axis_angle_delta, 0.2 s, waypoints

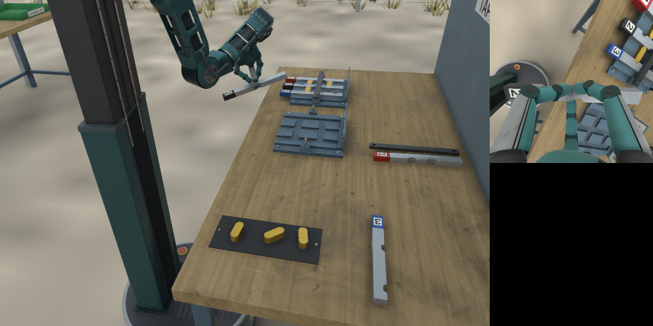R 247 345 120, 12 27 -95, 98 -16 8, 18, tips 0 -10 147, 10 6 148, -25 15 153. Base. Camera 412 -946 651, -13 82 -56, 99 13 -4

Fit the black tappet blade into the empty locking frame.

position: -4.7 -2.2 -3.0; rotation: -0.84 0.49 -0.24 12.5; gripper: 0.3; thumb: 0.0 0.7 -0.4; index: -1.7 -1.0 -1.2; middle: 3.2 -1.9 -1.9
